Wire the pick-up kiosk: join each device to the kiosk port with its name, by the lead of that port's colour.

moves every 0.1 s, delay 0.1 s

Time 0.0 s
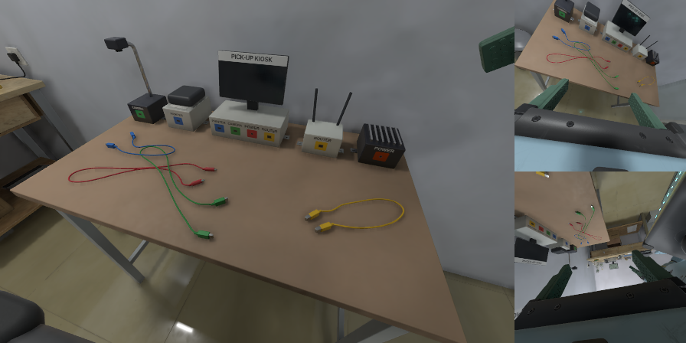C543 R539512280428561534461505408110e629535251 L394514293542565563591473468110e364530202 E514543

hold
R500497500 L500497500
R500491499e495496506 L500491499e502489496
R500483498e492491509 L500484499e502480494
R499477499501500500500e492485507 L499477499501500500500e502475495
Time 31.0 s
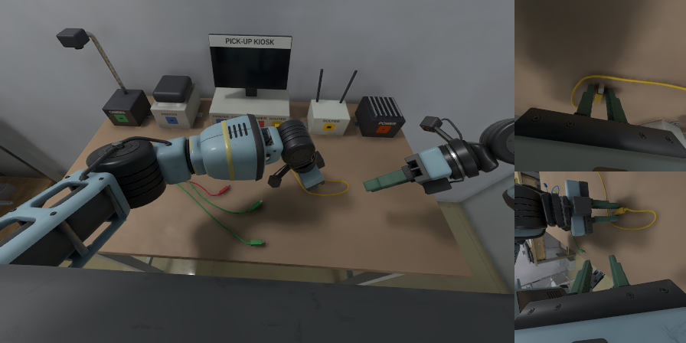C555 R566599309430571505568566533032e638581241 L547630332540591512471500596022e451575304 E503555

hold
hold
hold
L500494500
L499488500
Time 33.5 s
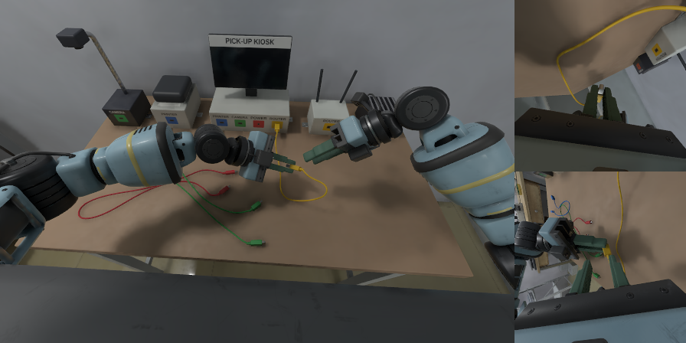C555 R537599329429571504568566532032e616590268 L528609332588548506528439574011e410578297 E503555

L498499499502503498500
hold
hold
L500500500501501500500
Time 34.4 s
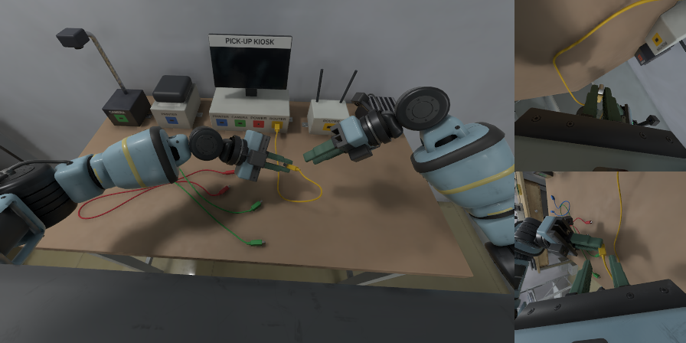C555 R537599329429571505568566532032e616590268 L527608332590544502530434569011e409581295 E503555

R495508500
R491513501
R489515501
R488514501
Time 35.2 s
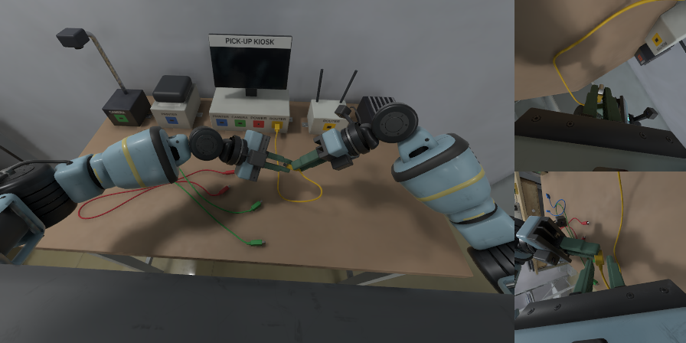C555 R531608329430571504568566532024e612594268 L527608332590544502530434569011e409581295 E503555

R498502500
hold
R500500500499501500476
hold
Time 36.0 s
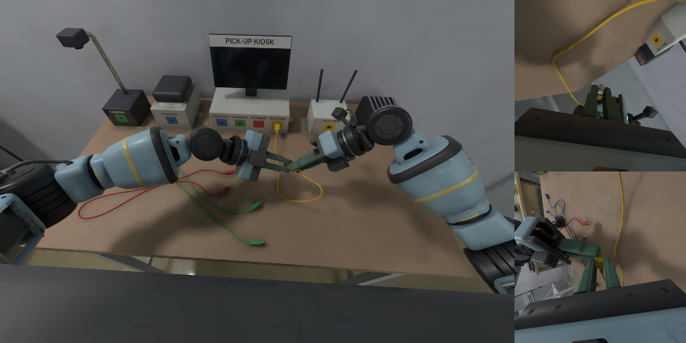C555 R529609329429571504568566532015e611595268 L527608332590544503530434569011e409581295 E503555

L500500500500500500511
hold
hold
hold
L497498500
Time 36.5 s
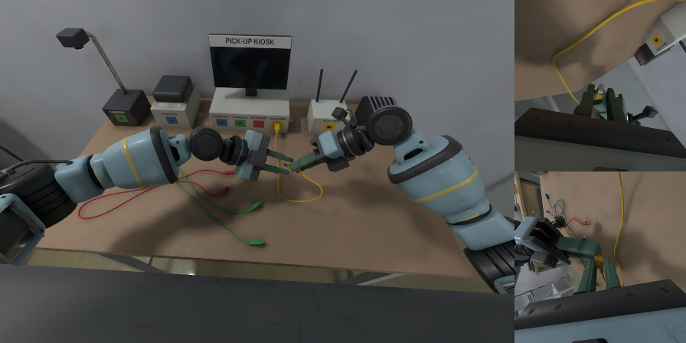C555 R530609329430571504568566532015e611595268 L527608332590544503530434569022e409581295 E503555

L492496499
R501500501501500499500 L485494499
R502500502501501499500 L477493500501499502500e480490495
R504502505502503498500 L472493501504498504500e475484494
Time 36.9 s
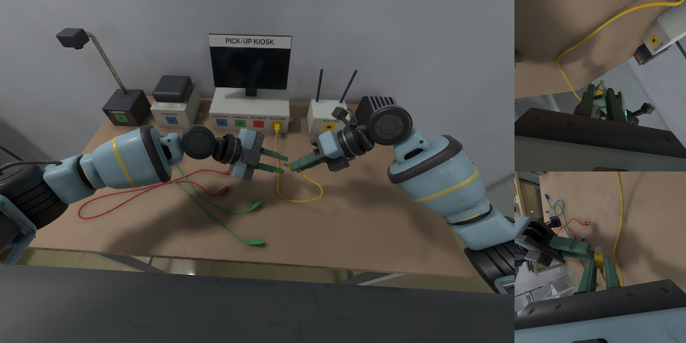C555 R530609330430571505569565532015e611594268 L522606331590544503530434569022e406580294 E503555

R508503510505505496500 L467494502507496506500e472481491
R513505514507507493500 L465497502509495508500e472480489
R517507518509509491500 L465500502511494510500
R519507521510510491500 L466503502512494511500
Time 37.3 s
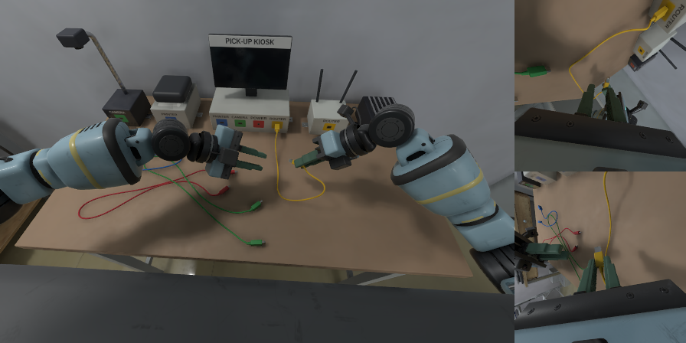C555 R533610333435575514575559531015e613594267 L509604332585551512532430564022e394572290 E503555

R520507522511511491500 L466503502512493512500
R520507522511511490500 L466503503512493512500
R520507521511511490500 L465502503512493512500
R521506521511512490500 L466502503512494511500
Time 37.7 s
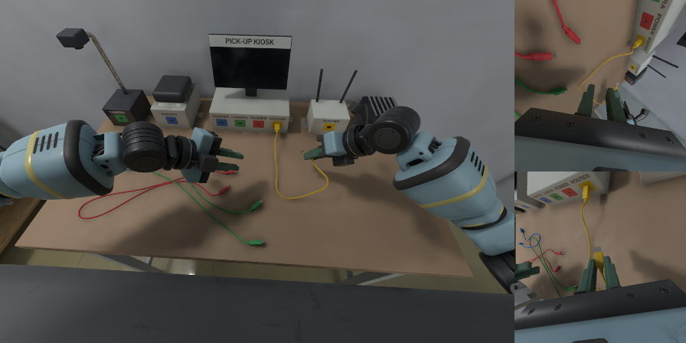C555 R543614344453580538588540525015e616592266 L492605333572561534539425553022e384567284 E503555

R521507521511512490500 L469502502512495511500
R521506521511511490500 L473501502512497511500
R521505521510511491500 L480500502511501511500
R521505521510511491500 L487501501511505510500
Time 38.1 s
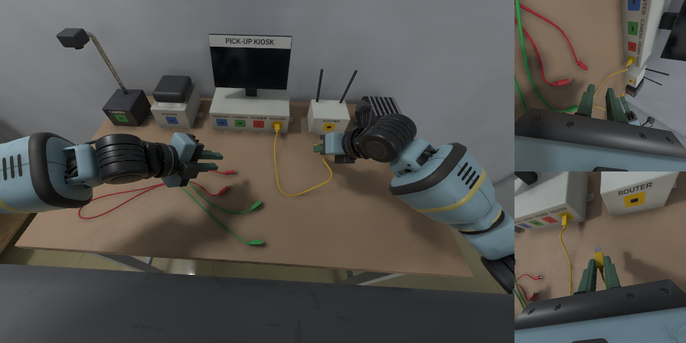C555 R553617353474578557596522514015e616593265 L479606335559564549548423542022e377565277 E503555

R521506521511511490500 L494501501511508510500
R520506521511510490500 L498500501512512511500
R519506520510510491500 L500500500514516513500
R516506520508508493500 L500500500517520516500
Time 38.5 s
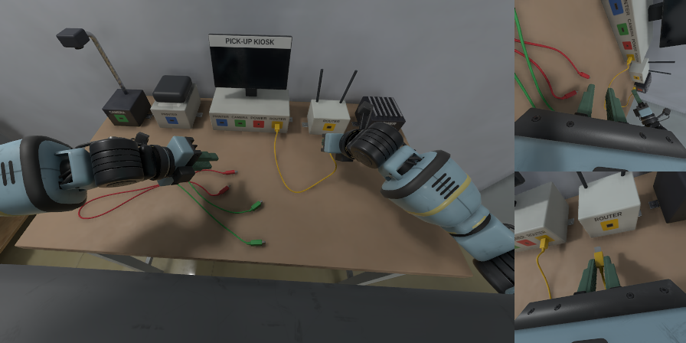C555 R562619362495570571600507501015e614595265 L477606335556564553565427520022e376564276 E503555

R511508519506506495500 L500500500520525520500
R507508515503504497500 L500500500524529523522
R503507511 L500500500526531525500e501484506
R502504507501500499500 L500500500525530525500
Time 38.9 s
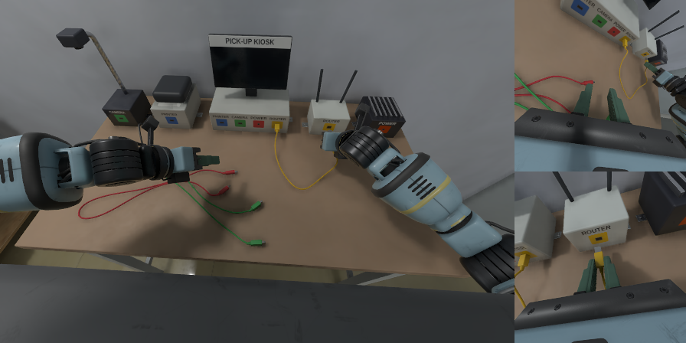C555 R566623369505565576600500493015e611596267 L477606335556564552583453469036e376559277 E503555

L500500500523527522500
R500500501 L500500500519522517500
L500500500513516512500
L500500500507509508500
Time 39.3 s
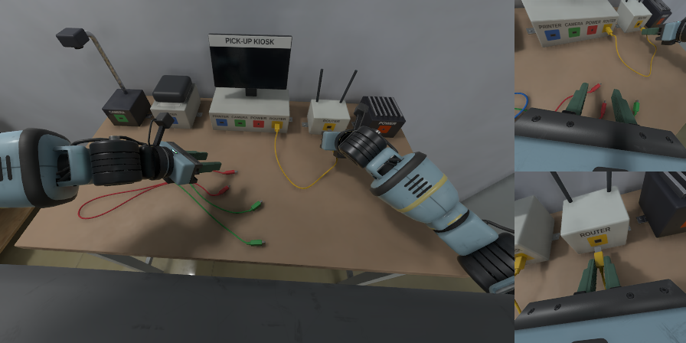C555 R567623371505564577600500493015e610596267 L477606335556564552572493431044e376553279 E503555

L500500500503503503500
hold
L500500500500500500500
hold
hold
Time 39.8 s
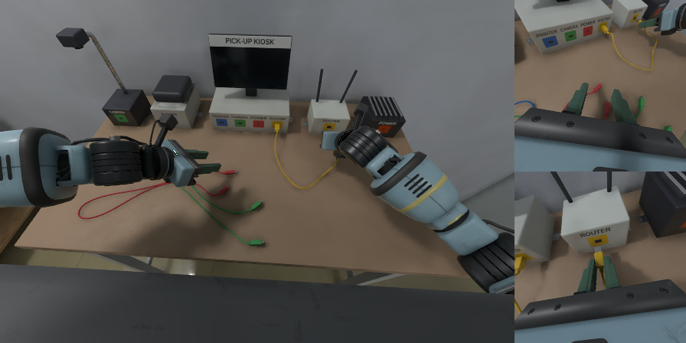C555 R567623371505564577600500493015e610596267 L477606335556564552568500427044e376552279 E503555

R500500501 L499506494
R500500502500501500500 L499514486
R501500503 L499524477
R501500503499501500500 L499531471
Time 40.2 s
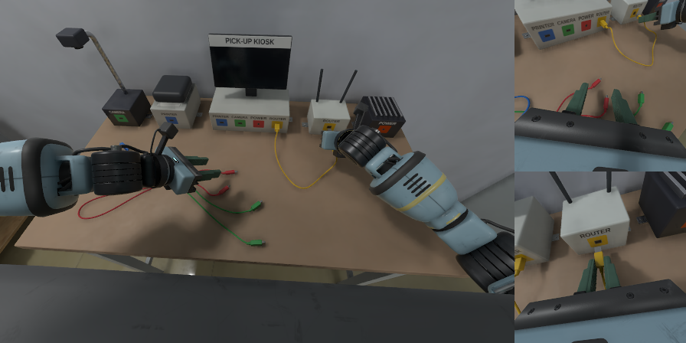C555 R567623371506564576600500493015e609596268 L477610331556564552568500427044e376554278 E503555

R501500504499501499500 L498529472
R501500505500501499500 L498522478500499500500
R501501506500501500500 L500513487
R501501506 L500505496
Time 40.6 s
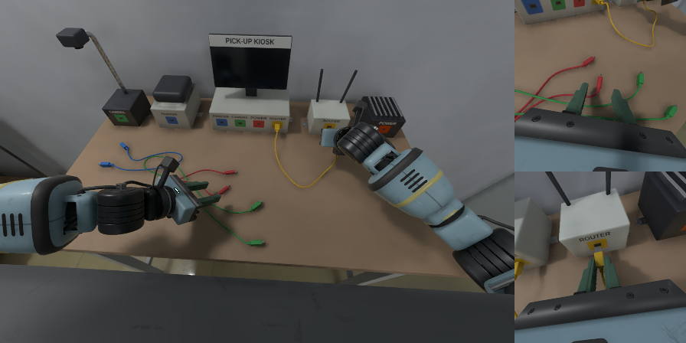C555 R568623373508565576600499491015e608596269 L476621320555564553569500428044e374563273 E503555

R501500506 L500501499
R501500506
R500499507
R501500508
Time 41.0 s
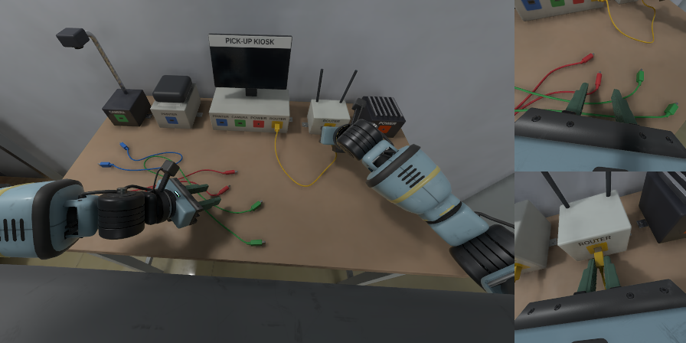C555 R568624375507565576600499491015e607595271 L476622320555564553569500428044e374564273 E503555

R501500510
R501501510
R501501511
R502501511
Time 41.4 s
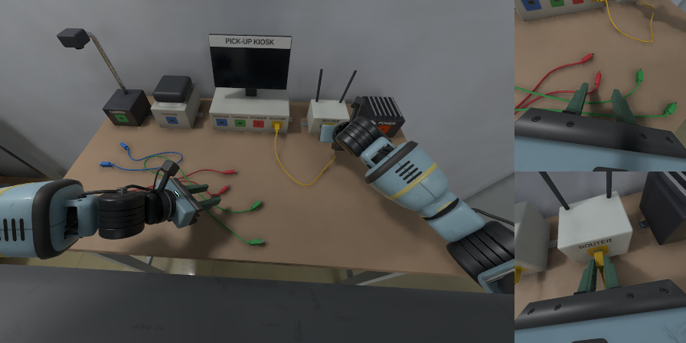C555 R568624377507566575600499491015e606595273 L476622320555564553569500428044e374564274 E503555

hold
R501501508
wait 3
L500501502
L501502503
hold
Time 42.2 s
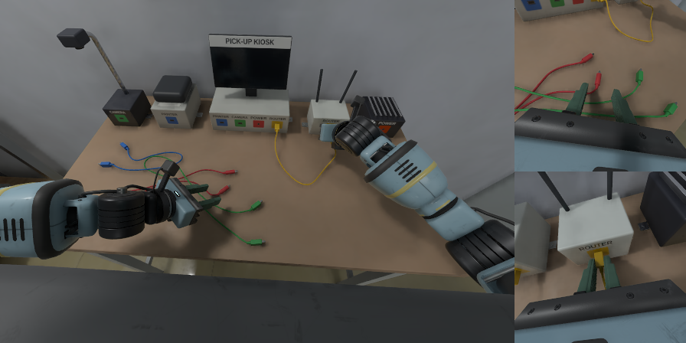C555 R568624378507566575600499491015e606595273 L476622320555564553569500428044e374564274 E503555

hold
hold
R501501504
R500500501501500500510
hold
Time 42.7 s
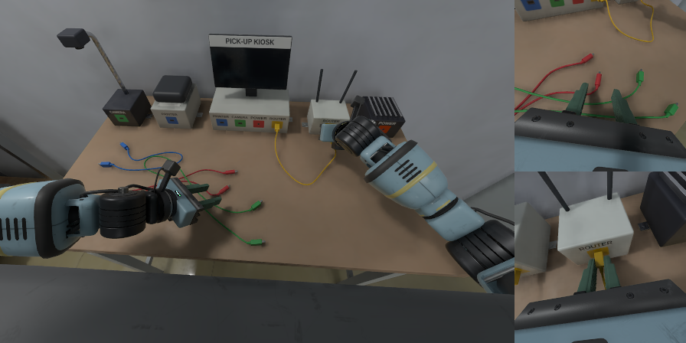C555 R568624378507565575600499491015e606595273 L476622320555564553569500428044e374564274 E503555

R500500501
hold
R500499499 L500500501500500500480
R500495498 L502502504
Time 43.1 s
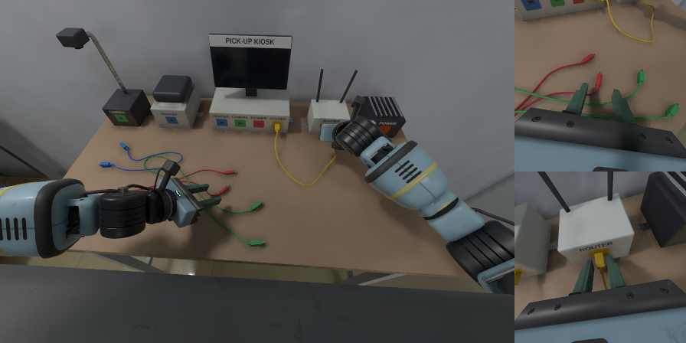C555 R568624378507565576600499491025e606595272 L476622320555564553569500428044e374564273 E503555

R500490496 L504504506
R500483493 L506506509
R499479492 L508508512500501500500
R499482493 L509510512
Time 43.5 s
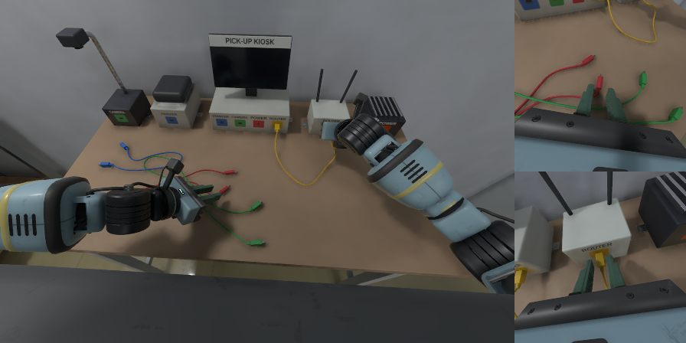C555 R568619376507565576600499491025e608594272 L478624323555564553569500428024e376565275 E503555

R500488495 L508509510
R500494498 L506507506
L504505504
L502504503
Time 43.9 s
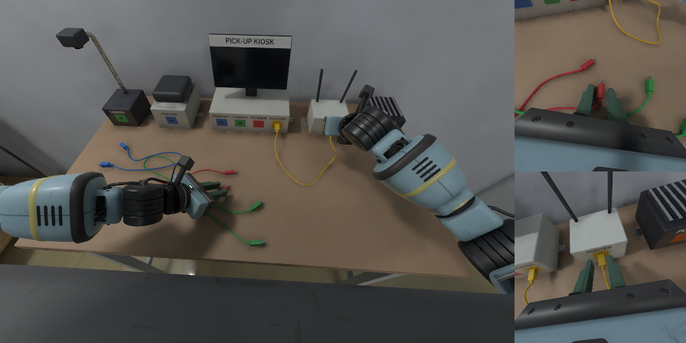C555 R567613374507565576600499491025e609592272 L481628327556564552568500427024e380568279 E503555

hold
hold
L500500500500500500476
hold
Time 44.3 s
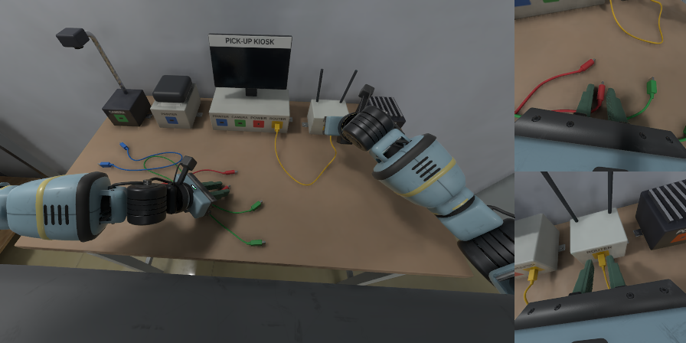C555 R567613374507565576600499491025e609592272 L482629328556564552568500427024e381568280 E503555

hold
hold
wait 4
L500500498
hold
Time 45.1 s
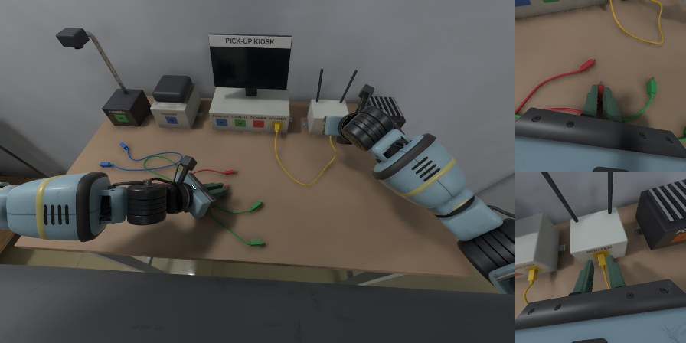C555 R567614374507565576600499491025e609592272 L482629328556564552568500427011e381568280 E503555

L500499499
hold
hold
R499499495499500502500 L500495500
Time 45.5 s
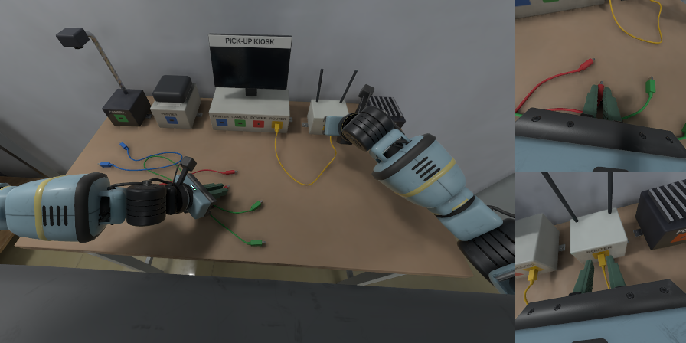C555 R567614374507565576600499491025e609592272 L482628327556564552568500427011e381568280 E503555

R498497488498500505500 L501490501
R497495479496500508500 L503485505500498500500
R496494471494500512500 L506482510500495500500
R495493466493499515500 L511484519500491500500
